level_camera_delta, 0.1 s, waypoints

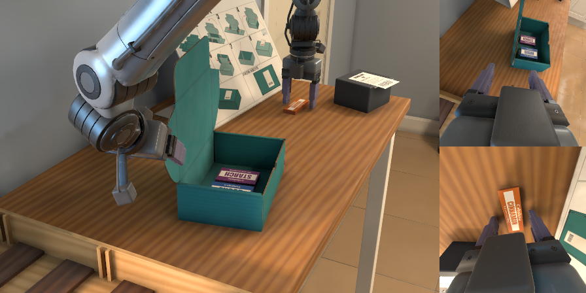R 221 589 1511, 0 100 0, -87 0 50, 67. L -105 418 845, 20 61 76, 97 0 -26, 76. Base. Camera 1457, 0 43 90, 100 0 0

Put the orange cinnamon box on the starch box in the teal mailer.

R500501500500500500465 L501500500500499500500 B500499500
